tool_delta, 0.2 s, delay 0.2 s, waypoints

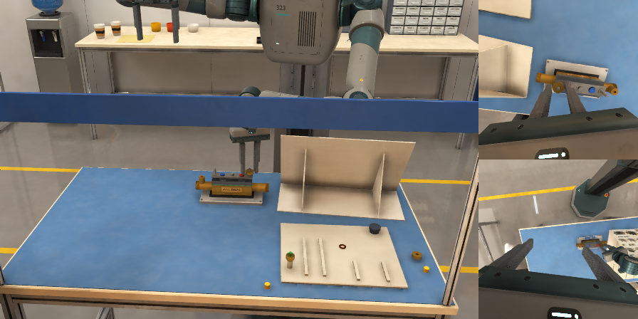R -285 370 1673, 0 100 0, 95 0 -32, 128. L 33 781 1464, 0 100 0, -97 0 -22, 35. Base. Camera 889, 0 45 89, 100 0 0

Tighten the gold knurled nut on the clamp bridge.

R500500500500500500500 L500500501500500427500 B500500500
